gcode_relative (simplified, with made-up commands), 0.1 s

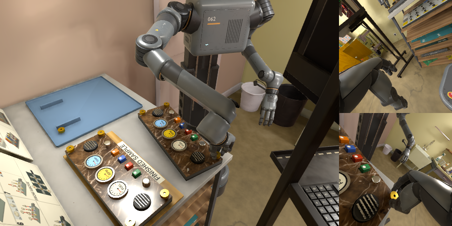R 565 -179 931, 1 0 -100, -57 82 0, 18, tips 17 29 123, 25 65 125, 6 63 124, -13 42 57. L 252 250 782, 0 0 -100, -87 50 0, 80, tips 17 2 123, 28 -94 124, 6 -95 125, -17 -96 121. Base. Camera 1066 -492 1533, -77 20 -60, 24 97 1

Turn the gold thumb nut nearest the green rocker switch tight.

T1 G91 G1 X-0.1 Y0.5 Z0.1 A-0.3 B0.0 C-10.8 S2.7
T2 G91 G1 X0.0 Y0.0 Z0.0 A0.0 B0.0 C0.0 S80.2
